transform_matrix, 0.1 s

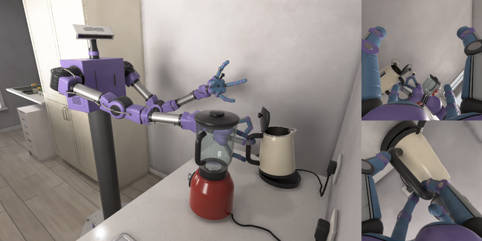R 1030 -75 1087, 92 27 -29, 27 10 96, 114, tips 0 -100 178, 9 1 178, 0 34 133, -8 1 176. L 843 203 1302, 74 -55 38, -29 24 93, 195, tips 0 110 179, 110 0 179, 0 -110 179, -110 0 179. Camera 1114 -989 1495, -41 85 -34, 90 44 1
right matrix: -0.292 0.270 0.918 1.030 0.956 0.098 0.275 -0.075 -0.016 0.958 -0.287 1.087; gripper: 0.114; thumb: 0.000 -0.100 0.178; index: 0.009 0.001 0.178; middle: 0.000 0.034 0.133; ring: -0.008 0.001 0.176
left matrix: 0.601 -0.290 0.745 0.843 0.799 0.243 -0.549 0.203 -0.022 0.925 0.378 1.302; gripper: 0.195; thumb: 0.000 0.110 0.179; index: 0.110 0.000 0.179; middle: 0.000 -0.110 0.179; ring: -0.110 0.000 0.179

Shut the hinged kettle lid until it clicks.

right matrix: -0.291 0.231 0.928 1.029 0.957 0.084 0.279 -0.077 -0.014 0.969 -0.246 1.091; gripper: 0.100; thumb: 0.000 -0.081 0.181; index: -0.005 0.000 0.168; middle: 0.000 0.034 0.132; ring: 0.005 0.004 0.167
left matrix: 0.601 -0.291 0.745 0.842 0.799 0.244 -0.549 0.203 -0.021 0.925 0.379 1.303
